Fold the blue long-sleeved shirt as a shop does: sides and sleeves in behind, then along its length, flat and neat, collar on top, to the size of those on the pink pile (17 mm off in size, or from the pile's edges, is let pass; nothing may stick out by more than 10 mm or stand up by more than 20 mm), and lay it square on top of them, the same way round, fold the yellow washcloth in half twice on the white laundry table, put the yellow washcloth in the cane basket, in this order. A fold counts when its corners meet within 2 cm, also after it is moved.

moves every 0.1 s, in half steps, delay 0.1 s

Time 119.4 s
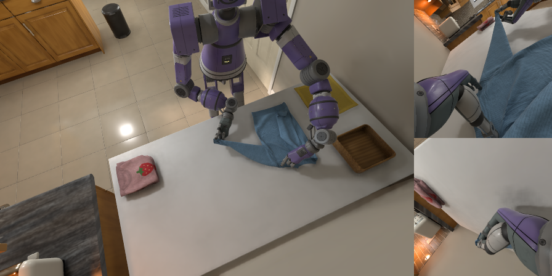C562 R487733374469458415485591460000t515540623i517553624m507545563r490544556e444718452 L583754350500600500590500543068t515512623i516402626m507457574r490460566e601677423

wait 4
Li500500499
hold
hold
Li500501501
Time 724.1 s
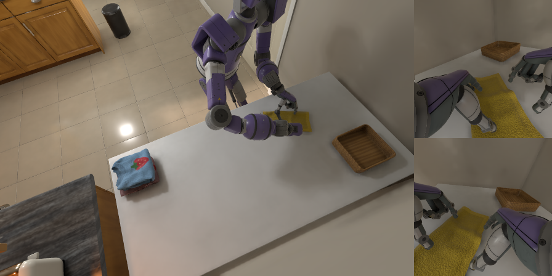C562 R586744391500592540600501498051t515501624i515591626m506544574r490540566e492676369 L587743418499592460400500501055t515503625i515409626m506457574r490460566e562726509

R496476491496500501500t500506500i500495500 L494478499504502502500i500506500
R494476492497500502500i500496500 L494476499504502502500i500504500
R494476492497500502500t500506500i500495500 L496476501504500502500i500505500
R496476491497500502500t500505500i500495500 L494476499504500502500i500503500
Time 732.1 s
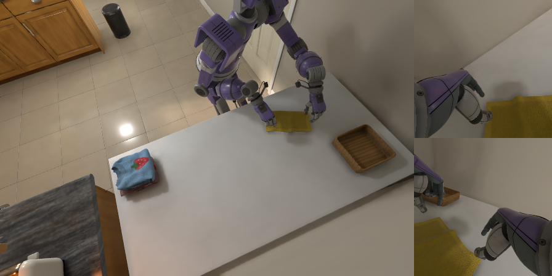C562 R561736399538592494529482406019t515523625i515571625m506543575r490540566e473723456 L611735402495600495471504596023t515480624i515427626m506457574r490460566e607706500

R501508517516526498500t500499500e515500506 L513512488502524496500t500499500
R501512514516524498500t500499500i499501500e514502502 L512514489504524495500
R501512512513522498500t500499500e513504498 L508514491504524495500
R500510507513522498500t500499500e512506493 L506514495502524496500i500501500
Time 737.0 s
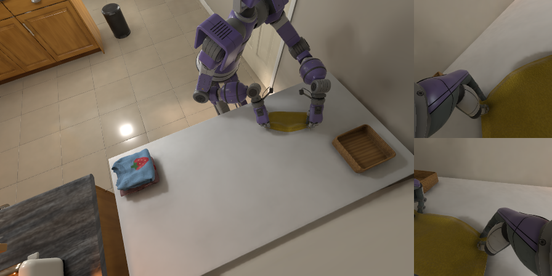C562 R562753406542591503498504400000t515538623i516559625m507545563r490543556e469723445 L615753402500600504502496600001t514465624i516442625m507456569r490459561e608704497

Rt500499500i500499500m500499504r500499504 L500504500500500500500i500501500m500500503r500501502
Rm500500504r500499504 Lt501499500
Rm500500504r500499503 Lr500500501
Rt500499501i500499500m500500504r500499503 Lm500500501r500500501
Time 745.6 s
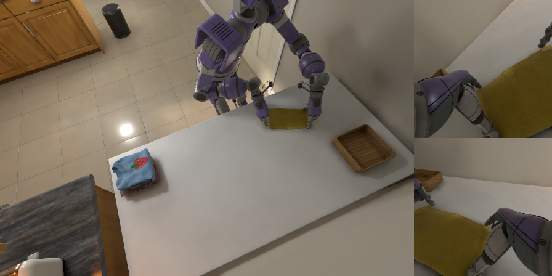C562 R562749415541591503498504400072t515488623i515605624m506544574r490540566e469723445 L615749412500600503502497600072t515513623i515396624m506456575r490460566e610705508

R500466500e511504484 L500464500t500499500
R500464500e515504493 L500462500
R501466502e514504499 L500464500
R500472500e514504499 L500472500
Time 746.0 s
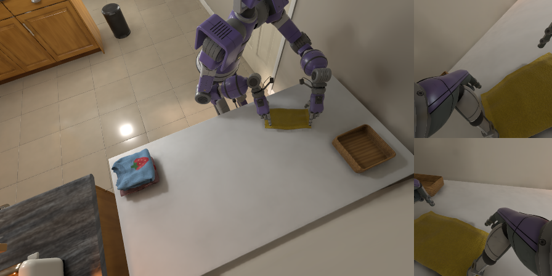C562 R562742415541591503498504400072t515488623i515605624m506544574r490540566e472724443 L615742412500600503502497600071t515512623i515396624m506456575r490460566e612703507

R500478500e510502500 L500478500
L500490500
R500498500
hold
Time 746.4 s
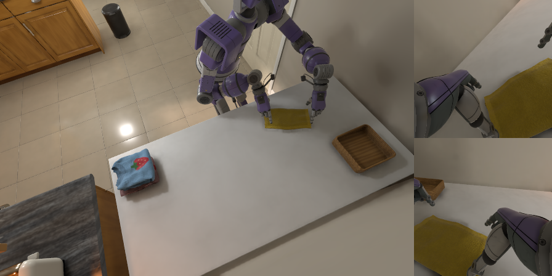C562 R562739415541591503498504400072t515488623i515605624m506544574r490540566e473725443 L615739412500600503502497600071t515512623i515396624m506456575r490460566e613702507

hold
hold
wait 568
R500500497498492501500t500501501i500499501 L500500497500492503500t500498501i500499500
R502500493498484501500t500503501i500498501 L502500493498484504500t500496502i500502501
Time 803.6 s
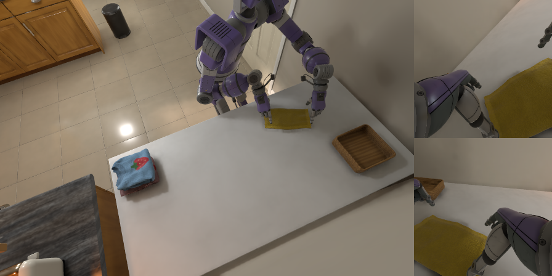C562 R562739415540592504501504400072t515488623i515605624m506544574r490540566e473724442 L615739412499600503499497600071t515512623i515396624m506456575r490460566e613702507

R502498489498480501500i500497501 L502500493496480505500
R502498489498478501500t500502500i500496501 L502498493496476505500t500495501
R500500490498476501500t500503501 L502498493496476505500t500496501i500504501
R500500490498474501500t500508502i500491502m500500499r500500499 L502500493496474505500t500487503i500512503m500500497r500500498
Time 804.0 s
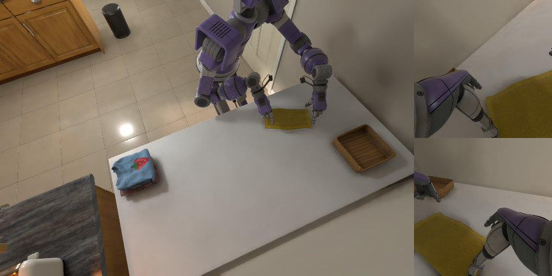C562 R562739413538592509517502402066t515491624i516600625m506544574r490540566e469723435 L615738410495600500483499598064t515507624i515401626m506456575r490460566e610704507

R502500489498474501500t500503501i500497500m500500501r499500500 L502502493496474505500t500497500i500502500m500500499r500500501
R502500489498474501500t499503500i499496500e480484450 L501500492495472506500t500499499r500500501
R502500489498472501500t499501499m500500501r500500501 L501500492495472506500m500500501r500500501
R502500489498472501500t500502499i500497499 L501500492495470506500t500499499i500498498m500500501
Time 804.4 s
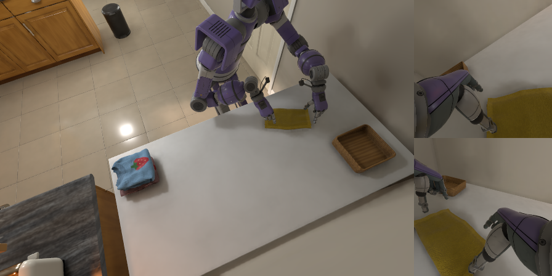C562 R562739410534593516540501408057t515497625i515595626m506544575r490540566e465720425 L616739408490599494459501591056t515503624i515407627m506456574r490460566e607707506

R502500489498472501500t500503500i500497500 L500502493495470506500t500496500i500501498
R502500489498470501500t500504500i500496500 L500502493496470505500t500495500i500504498
R503500488497470500500t500505500i500496500 L500500493496470505500t500495500i500501499
R504500489497470500500t500507500i500496500 L500500493496470508500t500495500i500504500
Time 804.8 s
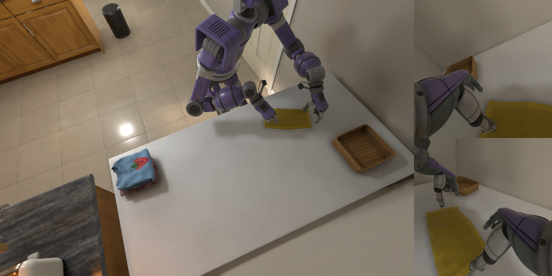C562 R563739408530593521557500418051t515501625i515590626m506544575r490540566e461715414 L615739406487599489442501581050t515498624i515410625m506456574r490460566e602711504

R503500490498468501500t500504500i500496500 L500502493496468508500t500495500i500505500
R504500489498468501500t500504500i500495500 L500502493495468506500t500495500
R506500491498470501500t500504500 L497502492494468505500t500496500i500505500
R504500492497470502500t500506500i500495500 L498502494494468505500t500496500i500505500
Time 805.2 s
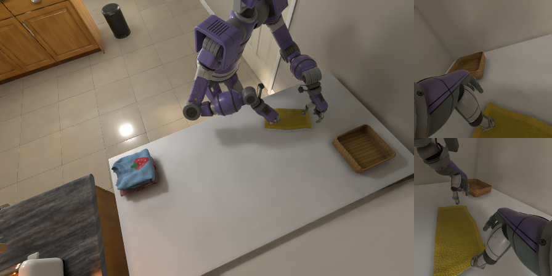C562 R563739406523594525575499434043t515506625i515585625m506544575r490540566e459708404 L615739404485597482423501564041t515492624i515415625m506456574r490460566e596714501

R504502492496470501500t500504500i500495500 L495504494491470504500t500496500i500505500
R504504492496470501500t500505500i500495500 L495504494490470503500t500494500i500505500e477512493
R504506492496470501500i500495500 L494508492491470502500t500496500i500505500e485506494
R504510492496472501500t500506500i500495500 L493508490491472502500t500495500i500505500e492502493
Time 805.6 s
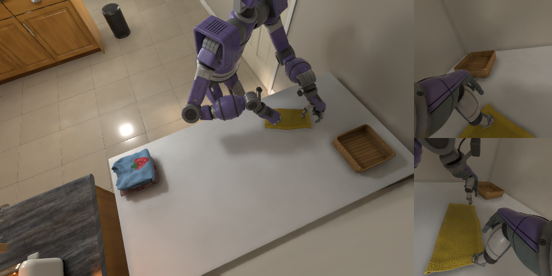C562 R564740405516595526588498453035t515512625i515579625m506544575r490540566e460702396 L614740403488595472411502545033t515487624i515421625m506456574r490460566e591717500

R504512492494472499500t500509500i500495500 L492512493491472502500i500505500e496500495
R505514494494472499500t500505500i500495500 L494516495491472502500t500494500i500505500e496502495
R504516495496474501500t500504500i500495500 L494518495491474502500t500496500i500505500e487506492
R502518496496476501500t500504500i500495500 L494520495492476503500t500494500i500505500
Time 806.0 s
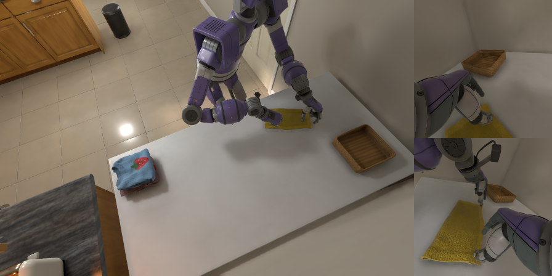C562 R565743403510596525596497472025t515519625i515573626m506544575r490540566e461699391 L613743401493593464403503525024t515481624i516427625m506456574r490460566e590717499

R502520496496478501500t500504500i500495500 L495520496492476503500i500505500
R503522498496480501500t500505500i500495500 L497522500493478500500t500496500i500504500
R502530499497484500500t500505500 L497530500494484499500t500496500
R500534500498490501500t500508498i500492498m500500499r500500499 L498536501497490500500t500498500i500502500
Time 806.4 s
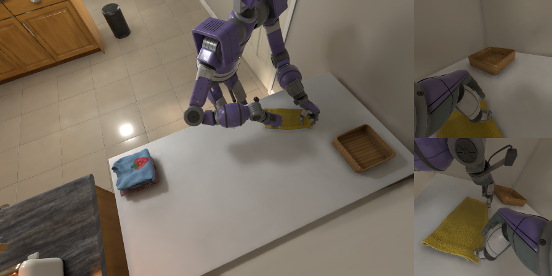C562 R565748403506597524599497487017t515524625i515568626m506544575r490540566e463698389 L612749400499591458400503510017t515477625i516432625m506456574r490460566e584720497

R500522500t501517495i502483495m500500497r500500497 L499522498498494501500t500489497i501511497m500500498r500500498
R500508500500498500500t500501500i500501500m500499500r500500499 Lt499498500i499501500m499500500r500501500
Rm500500501r500500501 Lt500494499i500505499m500500499r500500499
L501500502t500503501i499495501m500500501r500500501
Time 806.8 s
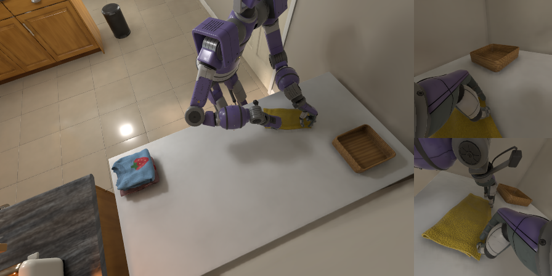C562 R565751403505597524599497490010t515529624i516565625m506543574r490540566e464698389 L612751400499591458400502507009t515471624i516437625m506456573r490460565e582720497

hold
Lm500500501
L500502500
R500504500 L501504504
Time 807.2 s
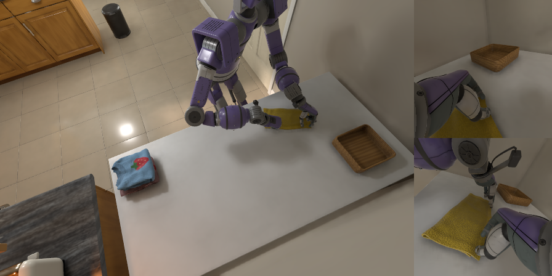C562 R565751403505597524599497490013t515527624i516567625m506544574r490540566e464698389 L612751400499591458400502507013t515473624i515434625m506456574r490460566e582720497

R500506497 L502506506
R500506497 L502508506
R500504497 L501506504
hold
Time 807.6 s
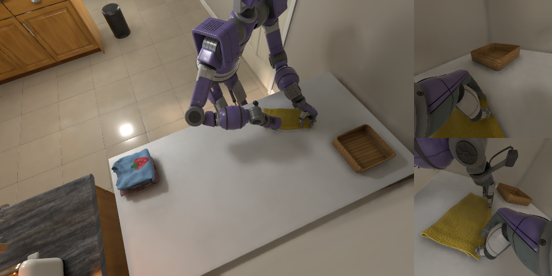C562 R565753402505597524599497490013t515527624i516567625m506544574r490540566e464699389 L613753401499591458400502507013t515473624i515434625m506456574r490460566e582721499

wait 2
R501502502
R501504502 L500502497
R501506502 L500504497
R501506502 L499506498
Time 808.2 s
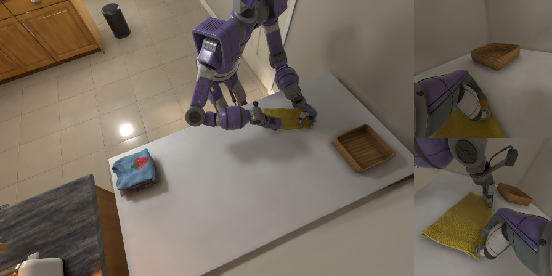C562 R565753402505597524599497490013t515527624i516567625m506544574r490540566e464699389 L613753401499591458400502507013t515473624i515434625m506456574r490460566e582721498

R500506503 L499506498
R498508501i499500500 L500506497
Rt500499500
hold
Lt499501501
Li500499501
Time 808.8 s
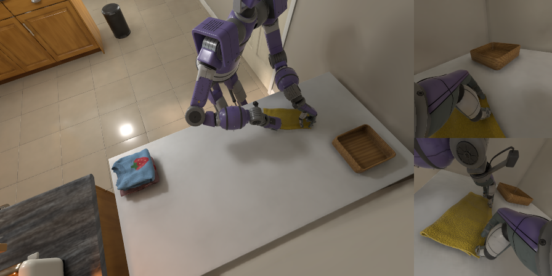C562 R565754402505597524599497490013t515527624i515566625m506544574r490540566e465699389 L613754401499590457400502507012t516472624i515434625m506456574r490460566e582721498

Rt500504499i501496499 Lt499496499i500503499
Rt501516495i502484495m500500497r500500497 Lt501483495i502516495m500500498r500500498
R500504500t503528490i505473489 Lt502473490i504526490m500500497r500500497
R500504500t503528488i505472487m500500497r500500497 L502504499t501478492i503520492m500500497
Rt502517493i502483492m500500497r500500497 Lt500488496i501510497m500500497r500500497
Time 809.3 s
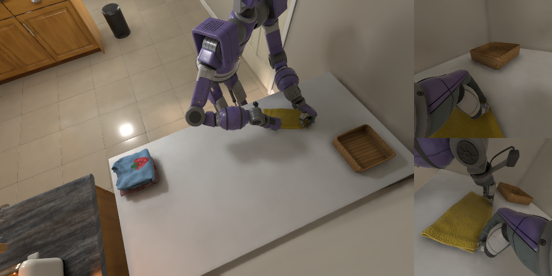C562 R565754402505597524599497490000t516543619i521551621m506544572r490540563e465699390 L613754401499591458400502507000t517461622i517446622m506456572r490460563e582721498

R500504503t502510496i498490496m500500497r500500497 L500502500t500493498i501505499m500500497r500500497
R500506503t503507499i501493498m500500497r500500497 L499504498t499497499i500502500m500500497
R500506500t503503500i501496500m500500497r500500497 Lt499498500i500500501m500500497r500500497
R500508500t502500501i499499500m500500497 Lt499500501i500499501m500500497
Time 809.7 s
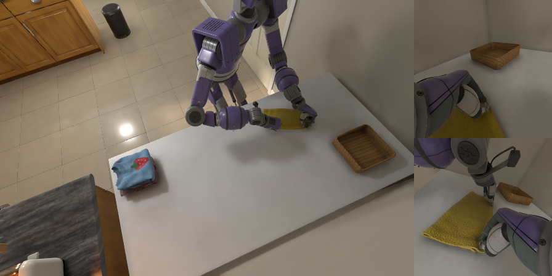C562 R565754403506597524599497490000t514543621i518552622m506544567r490540559e465700390 L613754401499590457400502507000t517462622i517445623m507456568r490460560e582721498

Rt502498502i499500501m500500497r500501497 L500506500t499501501i500498501m500500497r500499498
Rt501496502i499502501m500500497 Lt499502501m500500499r500498500
R497506500t501495502i499503501m500501499r500502499 Li499498501m500500501r500499501
Ri499504501r500501501 Lt498503501i499498501m500500502r500500502
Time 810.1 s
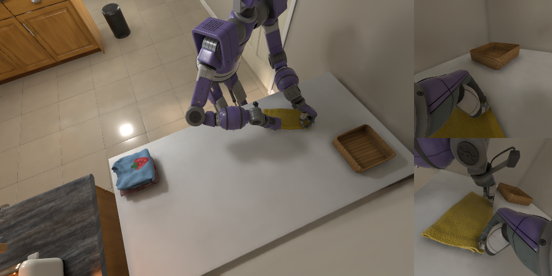C562 R565754403506597524599497490000t514542621i517554623m506545565r490542557e465699390 L613754401499590457400502507000t517462623i516443624m507456567r490459560e582721498

Rt501492503i499506502m500500504r500499504 L502506499502500499500t498505501i499496501m500501503r500501504
Ri499506502r500499505 Lm500502504r500501505
Rt501491503i499506502m500499508r500499506 Lm500502504r500501505
Rt501493503m500499507r500499506 Lt499500501i500501500m500499505
R498506501t501504499i500495498m500500503r500500502 Lt500488496i502513495m500498501r500500499
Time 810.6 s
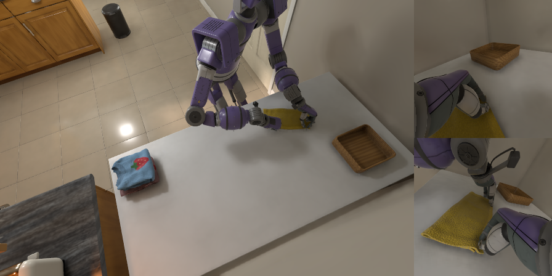C562 R565754403506597524599497490000t515542622i517555623m507543572r490540564e465699390 L613754400500590457400503507000t516463623i516441624m507458572r490460565e582721498

Rt502514495i502486494m500500497r500500498 Lt502476489i505525488m500499498r500500497
Rt503519492i504480491m500500497 L500506500t503472486i506528485
Rt504524487i505475486m500500497r500500497 Lt503472485i506528485m500500497r500500497
Rt504526486i505474485m500500497r500500497 Lt503471485m500500497r500500497
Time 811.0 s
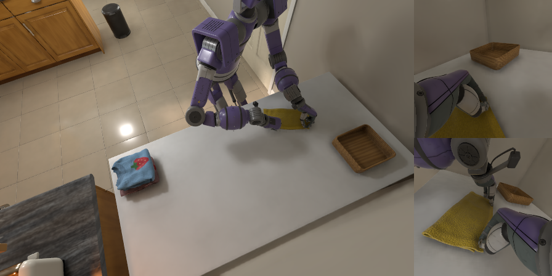C562 R565754403506597524599497490000t515544622i517553623m507543570r490541562e465700390 L613754400500591458400503507000t517459622i517446623m507457570r490460562e582721498

Rt505527485i506473484m500500497 L500506500t503471484i506528483m500500497
Rm500500497r500500497 Lt502470484i506529483m500500497r500499497
R499506498t505527485m500500497r500501497 Lm500500497
Ri506472484m500500497 Lm500500497r500499497
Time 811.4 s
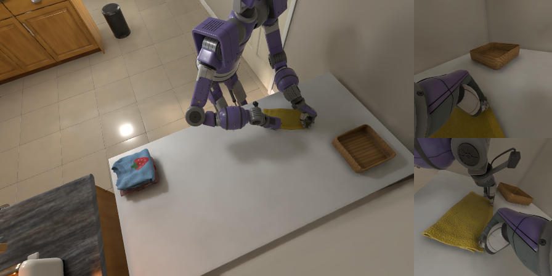C562 R565754403506597524599497490000t515544621i517552623m507544567r490541559e464700390 L613754400500591457400503507000t517459622i517446624m507456567r490459559e582721498

R499508498m500500497r500501498 Lt502470484i506530483r500499498
Rm500501498r500501498 Lm500499498
Rt505528485m500501498 L502508499r500499499
R499506498i506472483r500501499 Lt502473485r500499499
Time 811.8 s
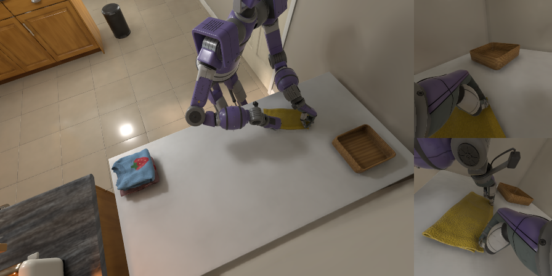C562 R565754403506597524599497490000t514544621i517552623m507545564r490542556e464700390 L613754400500590457400503507000t517455621i517448623m507456563r490458556e582721498

L500506500
hold
Rt505528484
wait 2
R500498500 L501498502
R498488501500500503500 L500490503501500502500
R500480503 L501482504i506530482
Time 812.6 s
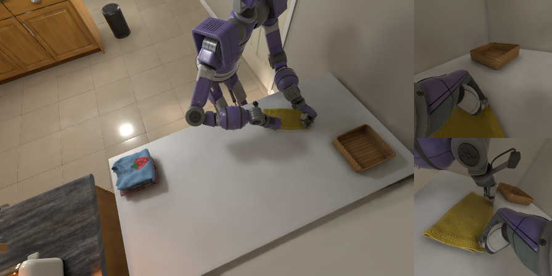C562 R565753403505597524599498490000t513545621i517552623m507545563r490543556e464699389 L613754401499591458400503507000t517455621i517447624m507455563r490457556e582721498

R500474507 L502474506t503472485
R500472510 L502474509
R500474510t502495503i499505502m499499511r500497510 L501474512t498505503i499497502m499501511r500503510
R499484508t502498503i499502502 L500484507t498502503i500500502
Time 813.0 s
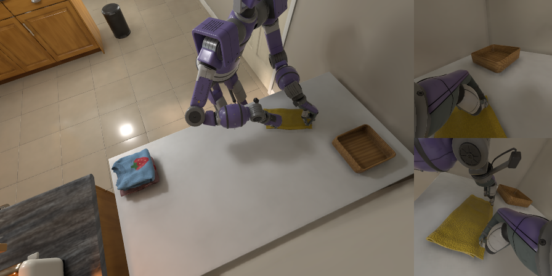C562 R565747405505597523599498490000t513544622i517553624m507544565r490542557e464698389 L613748403499591458400503507000t517456622i517446625m507456565r490458557e583721499

L500496503i500502501
Ri500497501m500500503r500500503 Lt500496499i501507498
R500500500t501500500 L500500500t502481492i504521491m500500498r500499499
R502500499t501495500i500502500 Lt501484493i503517493m500500498
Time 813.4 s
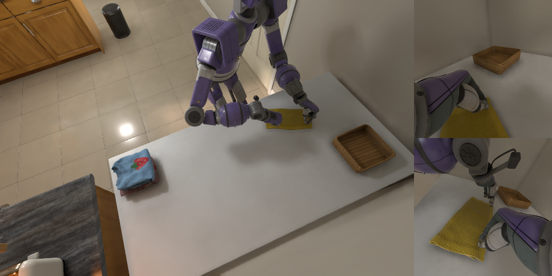C562 R565746405504597523599498490000t514542625i516554626m506543574r490540566e464698388 L613747403499591458400502507000t516458624i516448626m506456574r490460565e583721499

R502502496t501497500i500501499 L499500498500498500500t500491497i501509497m500500499r500499500
R502504493500498500500t500496500i499506500 L499502498t500506500i500496500m500500502r500500501
R502504493t500497500i499507500 L498502497t500509500i499493500r500501502
R502504493t500497500i499508501 L499504498500498500500t500508500
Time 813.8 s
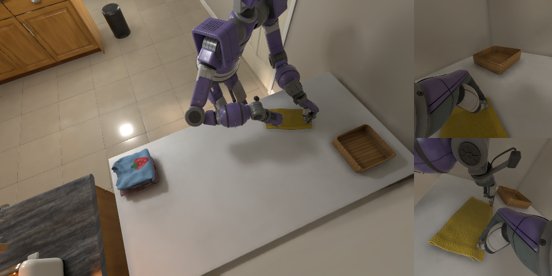C562 R565747404504597523600498490000t515537625i516553626m506543574r490540566e465698388 L613747403500591458400503506000t515459624i516446626m506457573r490459565e582721498

R504502495t500496500i499507499 L499504498t500507500i499493500
R504504495500498500500t500498500i499504499 L499504498500498500500t500505500i499495500
R504504495t500497500i499507500 L499504498500498500500t500504500i499494500
R502504496t501499500i500502500 L499504498500498500500t500505500i499494500
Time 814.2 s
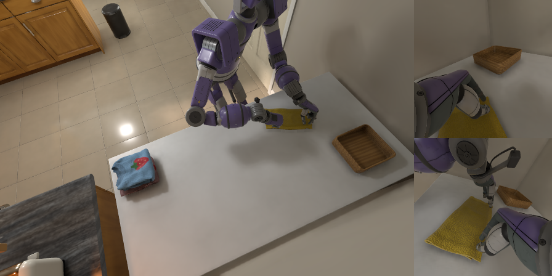C562 R566748403504597523600498491003t515534625i516559626m506543574r490540566e466698388 L612748402500591458400503504006t515468624i515438625m506456574r490460566e581721498

R502504496t501497500i500504500 L499504498500498500500
R502506496502498499500t501496500i500503499 L499504498500498500500t500506500i500494500
R502506496t500494500i500507500 L499504498500498500500t500504500
R500506497t499497500i499504500 L499504498500498500500t500506500i500494500
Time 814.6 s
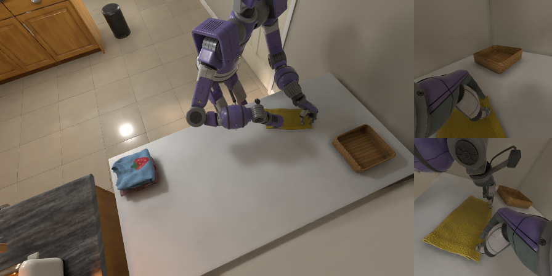C562 R567749402504597524600498492009t515529625i516564625m506543574r490540566e466698388 L612749402501591458400503503015t515474624i515431625m506456574r490460566e581721497

R500504497t499497500i499504500 L500504500500498500500t500503500
R500506497t500496500i500504500 L500506500t500506500i500494500
R500506497500498500500t500491500i500509500 L499506498
R502506499 L499506498
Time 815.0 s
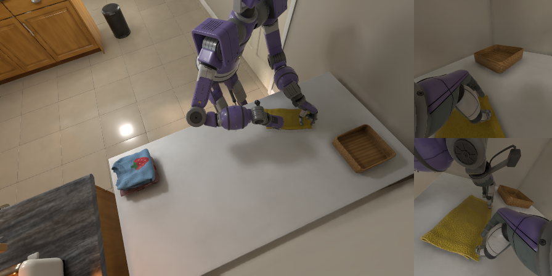C562 R567750402504597524600498493015t515526625i515568626m506543574r490540566e466698388 L612750402502591458400503502022t515479624i515426625m506456574r490460566e580721497

R502506499 L499506498
R500506500 L499508498
R499508498 L502508499
R499508498 L502508499i499501500
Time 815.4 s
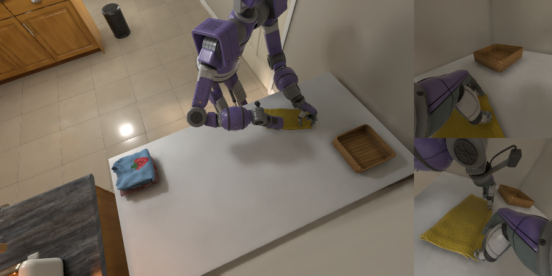C562 R567751401504597524600497493025t515519625i515575626m506543574r490540566e466699388 L612751401501591458400503502026t515481624i515424625m506456574r490460566e580721497

R500508500 L502506499
R500508500 L499506498i500501500
R499506498 L499508498
R499504498
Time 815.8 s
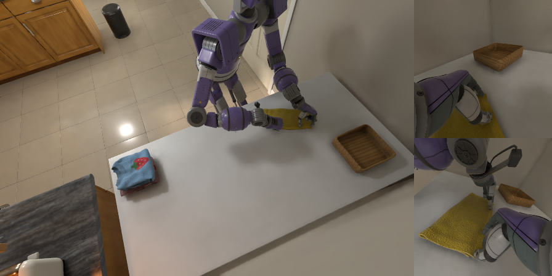C562 R567753401504597524600497493025t515519625i515575626m506543574r490540566e467699388 L612753401501591458400503502025t515481624i515425625m506457574r490460566e580721496

hold
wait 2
R500502500 L500502500
R501504502 L500504500
R500506503 L500504497t501500501
